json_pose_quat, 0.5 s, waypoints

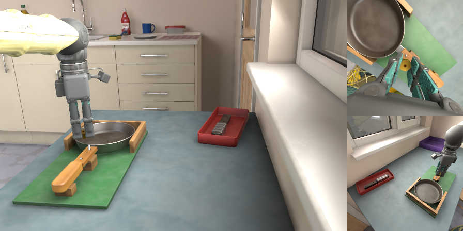R 588 -210 110, 1 0 -100, 15 -99 0, 23. Camera 717 -999 409, 13 93 -33, 99 -14 -3
{"arm": {"position": [0.588, -0.210, 0.110], "rotation": [0.000, 0.997, 0.076, 0.005], "gripper": 0.023}}

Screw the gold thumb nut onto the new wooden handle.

{"arm": {"position": [0.597, -0.206, 0.102], "rotation": [0.000, 0.997, 0.080, 0.004], "gripper": 0.018}}
